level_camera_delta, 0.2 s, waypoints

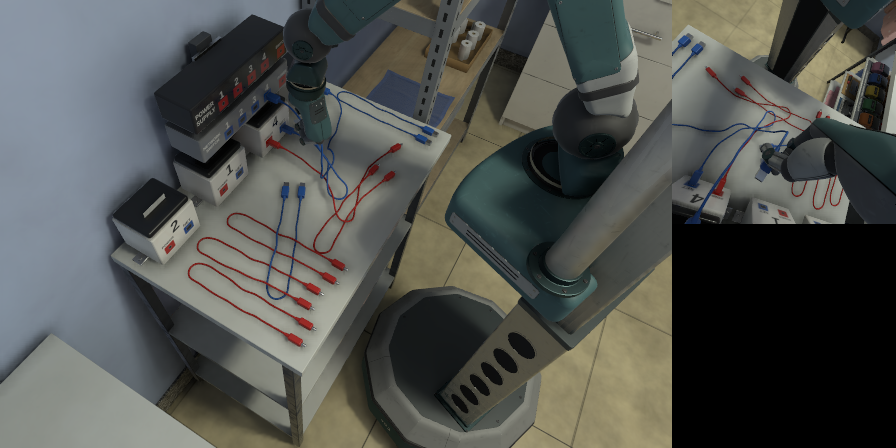R -42 658 667, -44 77 45, 51 63 -58, 0, tips 49 54 113, 21 44 120, 5 40 64. Base. Camera 841, 4 82 56, 100 -5 0

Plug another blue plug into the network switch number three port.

R474507521501486499500t488500503i500502500m500500500 B500500500
